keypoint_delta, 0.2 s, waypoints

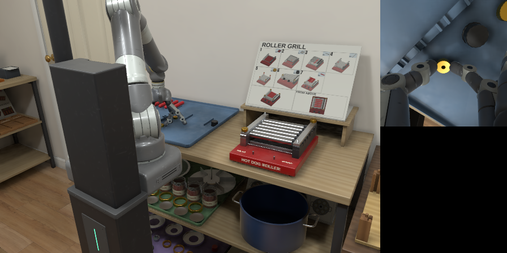R -164 591 1457, 0 100 0, 98 0 20, 19, tips 0 -23 175, 30 106 172, 0 20 177, -30 107 170. Base. Camera 620, -2 39 92, 100 5 0

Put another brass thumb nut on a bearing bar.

R540460470515500499485500501t500510497i500502498m500484494r500492505 B500500499
